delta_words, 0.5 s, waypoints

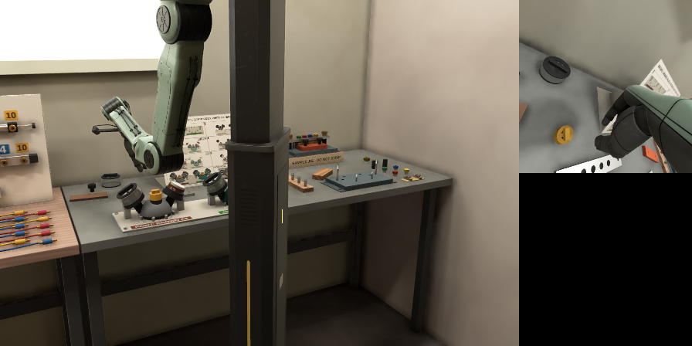R -442 463 1724, 24 97 -6, 16 3 99, 12, tips 19 34 149, 21 78 150, 8 52 90, -13 49 80. Base. Camera 568, 0 27 96, 100 0 0

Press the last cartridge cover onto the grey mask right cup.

R left 160 down 24 away 117 tipaway 2 ccw 12 tipleft 14 open 1t500500500i500501500m500500499r500500499 B500500500
